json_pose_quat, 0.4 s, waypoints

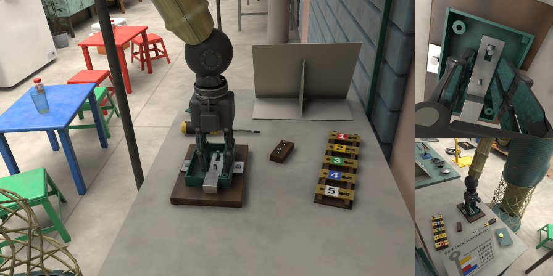R 685 -70 842, -1 0 -100, 97 -26 0, 34. Camera 638 -699 1276, 4 85 -52, 99 -10 -8
{"arm": {"position": [0.685, -0.070, 0.842], "rotation": [0.002, -0.792, -0.610, 0.002], "gripper": 0.034}}

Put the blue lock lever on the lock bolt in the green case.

{"arm": {"position": [0.690, -0.072, 0.873], "rotation": [0.001, -0.782, -0.624, 0.001]}}
